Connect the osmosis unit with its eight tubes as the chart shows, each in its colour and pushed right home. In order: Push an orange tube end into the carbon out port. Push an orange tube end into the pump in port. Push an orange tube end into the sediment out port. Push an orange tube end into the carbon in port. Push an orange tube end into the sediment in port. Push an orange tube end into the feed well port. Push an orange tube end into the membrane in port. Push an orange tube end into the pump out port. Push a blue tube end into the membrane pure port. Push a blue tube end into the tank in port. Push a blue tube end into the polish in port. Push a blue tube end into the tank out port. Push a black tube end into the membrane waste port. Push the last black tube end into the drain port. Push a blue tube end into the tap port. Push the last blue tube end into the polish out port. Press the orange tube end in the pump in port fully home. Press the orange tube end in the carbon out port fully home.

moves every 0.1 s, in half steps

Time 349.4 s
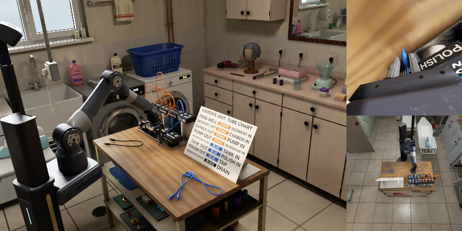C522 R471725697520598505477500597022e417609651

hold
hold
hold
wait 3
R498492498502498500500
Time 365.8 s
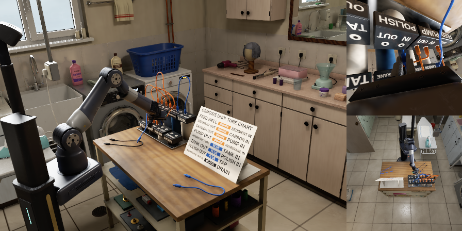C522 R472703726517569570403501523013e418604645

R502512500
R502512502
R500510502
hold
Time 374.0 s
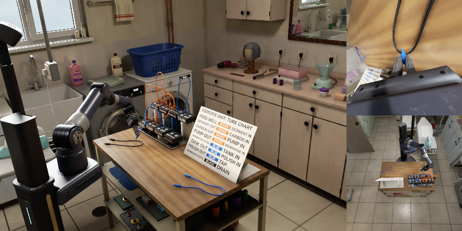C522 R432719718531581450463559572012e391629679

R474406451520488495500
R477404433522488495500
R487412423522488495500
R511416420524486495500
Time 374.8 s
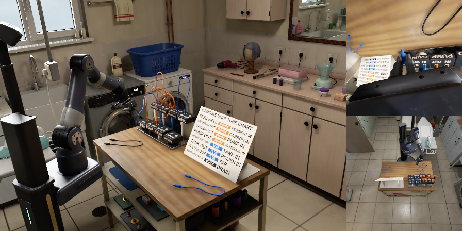C522 R442685692545589488451535580012e385583639

R623468483526484493500
R624476493526484493500
R630480501526484491500
R628484511526486491500
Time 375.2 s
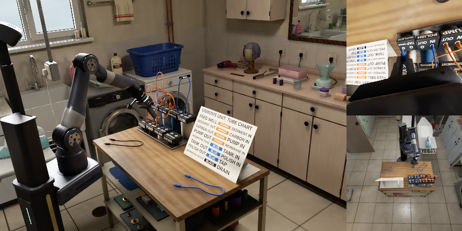C522 R469679690549587511443522579012e394582631

R627486521528484491500
R623492535528484491500
R620496549528484493500
R613502563526484493500
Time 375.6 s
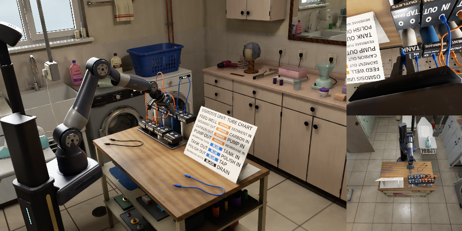C522 R496676697550579534434509575012e408589632

R603508572526484493500
R585516572522488493500
R568522561518490495500
R540520544
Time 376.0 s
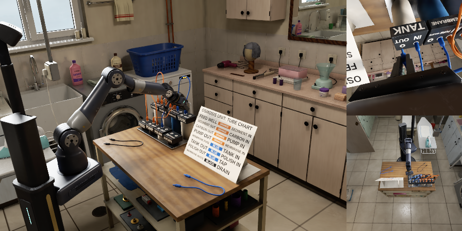C522 R516678711550570551428501569012e423603638

R519516525
R503508512502500500500
R500504504
hold
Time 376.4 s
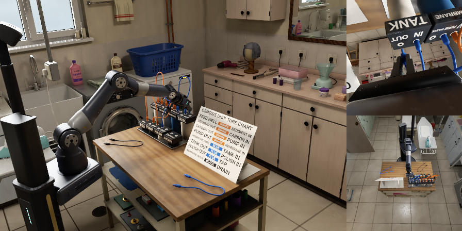C522 R518680714550569552427500569012e425607640

hold
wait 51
R500502500
R500506498
R500512498
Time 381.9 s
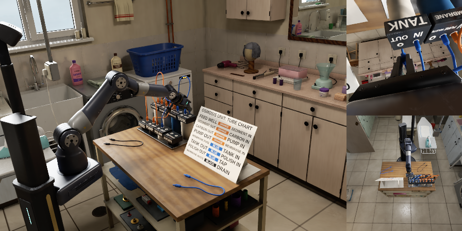C522 R518681714550569552427500569012e425608640

R502516498
R502518498
R500514498
R498512498
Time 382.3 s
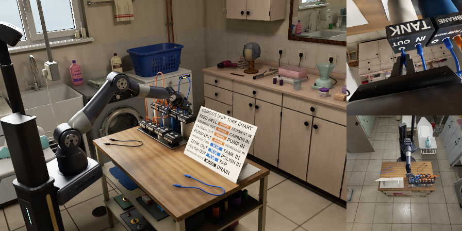C522 R519684714550569552427500569012e426609640

R498510498
hold
R500506500
hold
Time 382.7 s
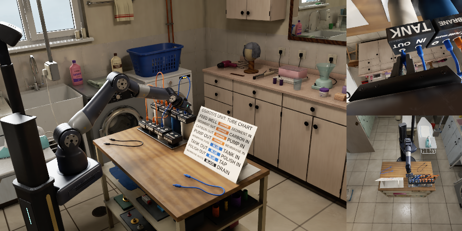C522 R519685714550569552427500569012e426609640

hold
R500514500
R500524500
R500530500500500500500
R500528500
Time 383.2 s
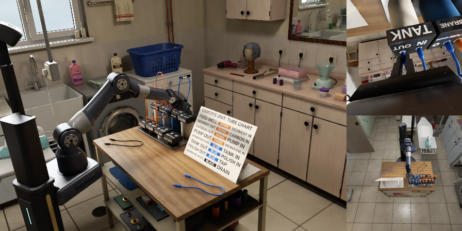C522 R518686714550568553427500569012e427610640

R500528500
hold
R500512500
R500504500
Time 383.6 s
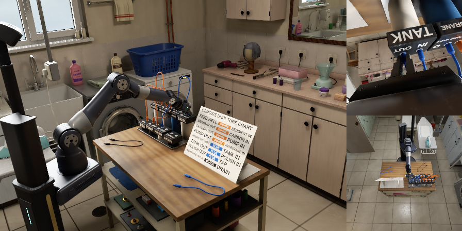C522 R518687714550568553427501569012e427610641

R500500500
R500498500
hold
hold
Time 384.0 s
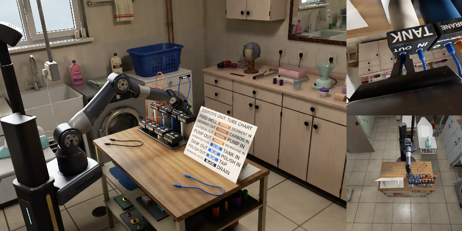C522 R519687714550569552427500569012e427610641

R500498500500500500516
hold
hold
R498502498
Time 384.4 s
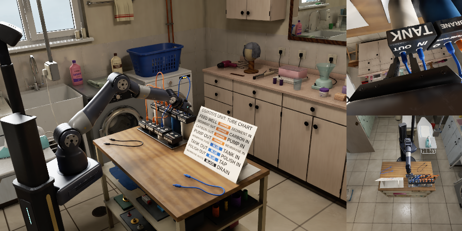C522 R519687714550569552427501569028e427610641

R494500494
R489496486
R471490471
R448484452500502502500
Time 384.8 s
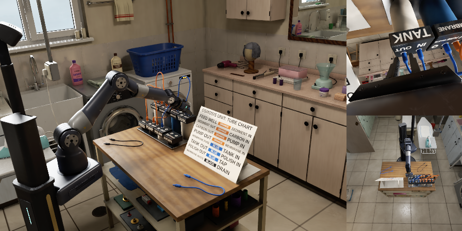C522 R515686710550569552427500569028e425606638

R427482437498506510500
R409484428495512522500
R393492435493518534500
R380504457490524542500
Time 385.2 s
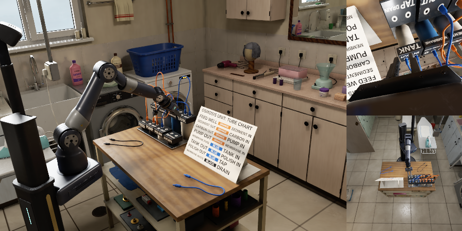C522 R496682696543577546434492575028e413591630

R371518481488528548500
R372530503486530549500
R367536518486530551500
R371540531488528550500
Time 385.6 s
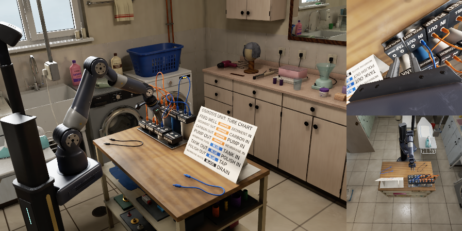C522 R468687696521593531458480588028e403586632

R374542539488528550500
R372546545488530552500
R374546547488530550500
R376548549488530550500
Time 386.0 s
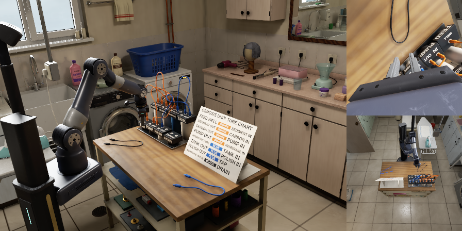C522 R440697705492597522487477597028e401590641

R380548549488528550500
R378550549488528552500
R380552547490530550500
R384554547490530548500
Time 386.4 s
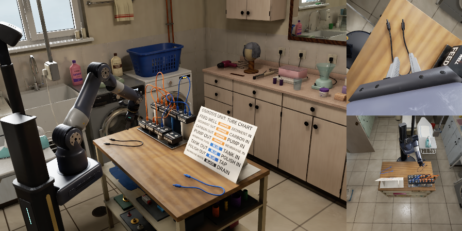C522 R415707715462591519516486598028e402598652

R394560544490526544500
R416562535492520536500
R443556522495514526500
R470544511497508514500
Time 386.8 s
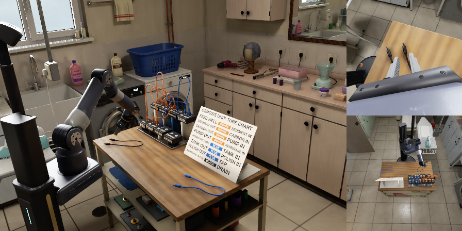C522 R396719723443579521533499594028e402610663

R488526505500504506500
hold
hold
hold
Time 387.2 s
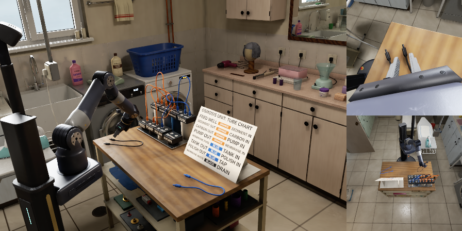C522 R395722724441578522535500594028e403612665

R494510502
R486518505
R476526509500500498500
R474532509
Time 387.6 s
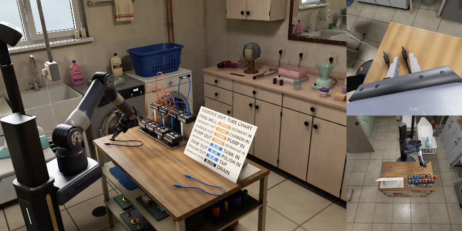C522 R391726725442578522534500594028e402614667

R478532507
R486526505
R490520504
R494514502
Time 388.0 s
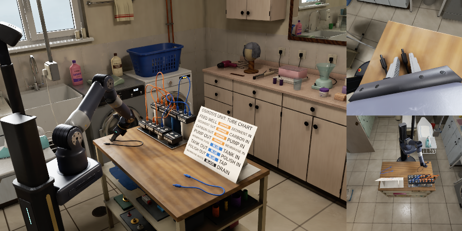C522 R388731727442578522534500594028e400618670

R498508500
hold
R500504498500500500472
hold
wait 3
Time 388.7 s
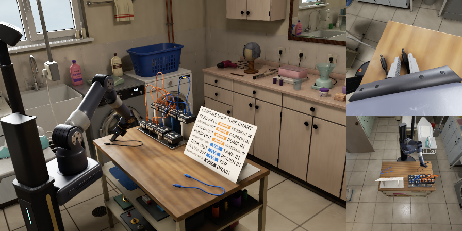C522 R388731726441578521534500594019e400618670

R500504502
hold
hold
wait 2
R502496500502498498500
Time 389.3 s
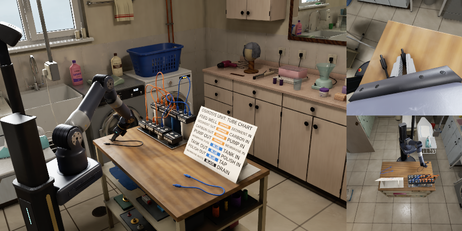C522 R388731727442578521534500594013e400618670

R504484500506496496500
R510462496516494491500
R518442493525490485500
R525430487533484479500
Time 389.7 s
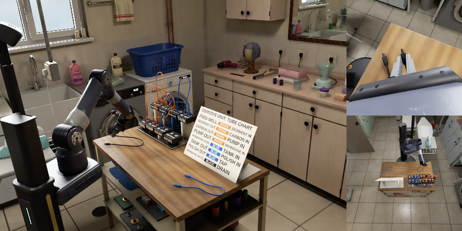C522 R391721726447579529527483595013e399610665

R531426483537480474500
R537422478539480470500
R537424476537480468500
R539424474538478464500
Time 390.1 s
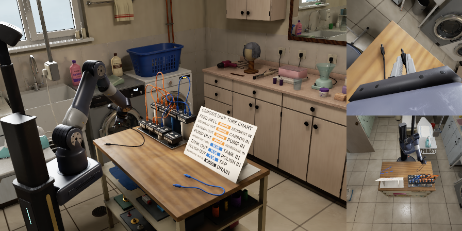C522 R399704721460579546505452588013e396594651

R537426472536478461500
R537424472532480457500
R537424472528480457500
R537424470526480455500
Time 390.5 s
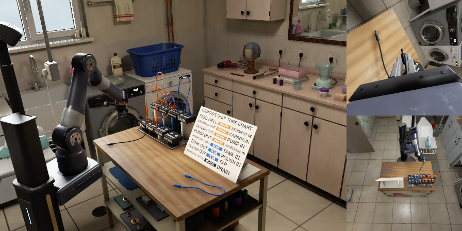C522 R407687715477577560473436572013e389582635

R537426468524482453500
R535426467522482453500
R535428467518482451500
R535430465516484449500
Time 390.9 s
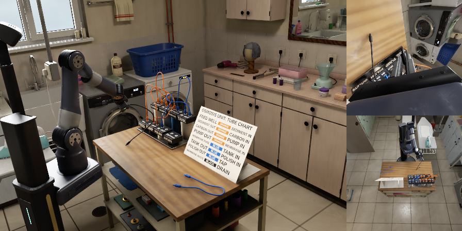C522 R415671707496572570441442556013e380574618

R538432464514486447500
R546438458510486448500
R550452452506488452500
R558484450504492460500
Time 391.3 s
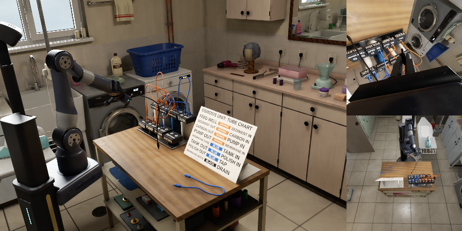C522 R425658697514564575418465545013e371571605

R566522453503496470500
R576558465501496480500
R581576483499498486500
R592572504499498486500
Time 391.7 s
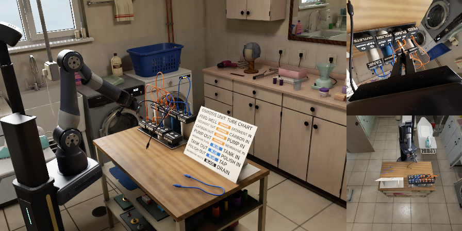C522 R442670692521561576412477543013e381573611

R603554516501498486500
R611536529501498488500
R614522539501498488500
R612512549501498486500
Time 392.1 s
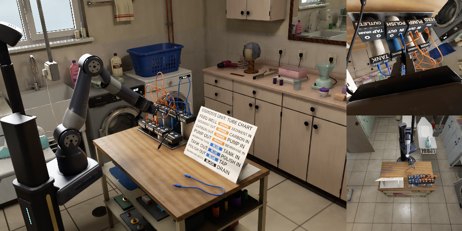C522 R466677699525559577410485541013e401581621

R610508559499500486500
R605508568499500488500
R595506578501498488500
R587504584501498486500
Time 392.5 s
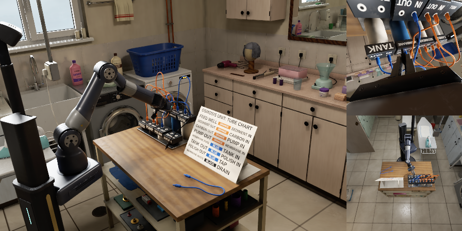C522 R489679714529557577408494540013e415593631

R580504589501500488500
R565504581500500490500
R549504570500500492500
R528502549
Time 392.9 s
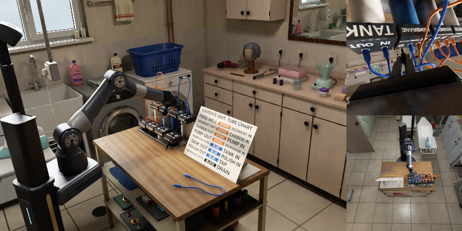C522 R503680730533556576408499540013e424606641

R513502531500500498500
R505500514
hold
hold
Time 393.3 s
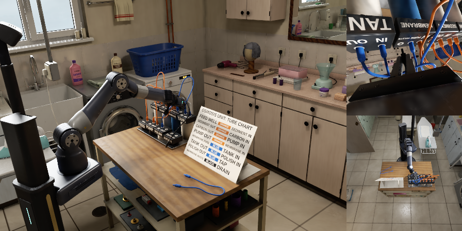C522 R504680732533555576408500540013e425610643

hold
hold
hold
hold
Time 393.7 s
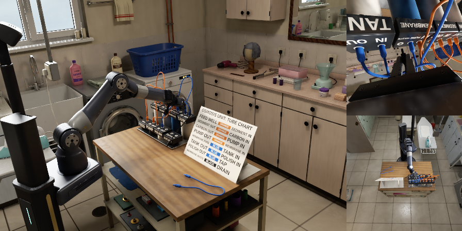C522 R504680733533555576408500540013e425610643

hold
hold
R498506500
R500512500500500498500
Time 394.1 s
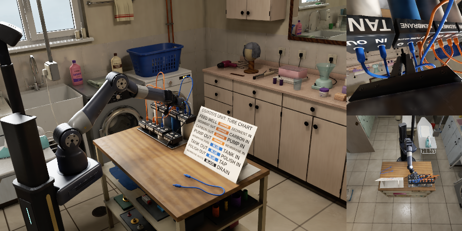C522 R504681733533555576408500540013e425610643

R500516500
R500518500498500498500
R500516498
R500512498
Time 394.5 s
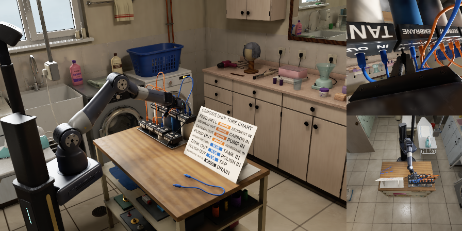C522 R504684733534556576408502539013e425611644

R500510498
R500508500
hold
hold
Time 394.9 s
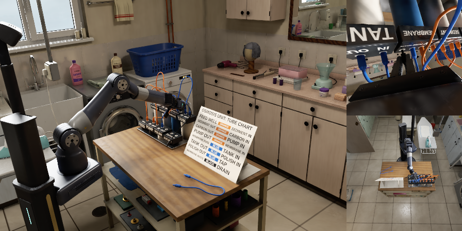C522 R504685733534555576408501540013e426612644

R498514498
R498524498
R498530498
R498530498
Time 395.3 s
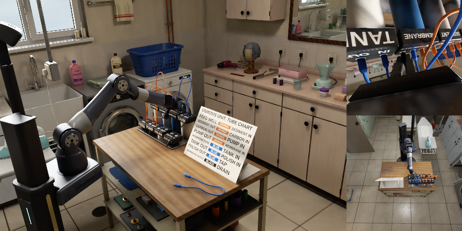C522 R504686733534554577408502540013e426612644

hold
hold
R498512498
R498504498
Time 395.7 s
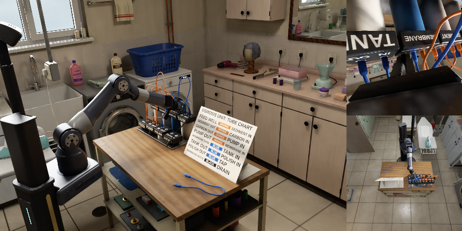C522 R504687733534554577408502540013e427613645

R498500498
R498496498
hold
hold
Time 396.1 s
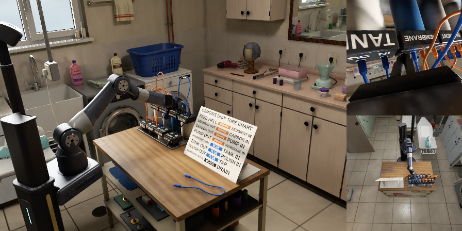C522 R504687733534556576408501540013e426613645

R498496498500500500515
hold
hold
hold
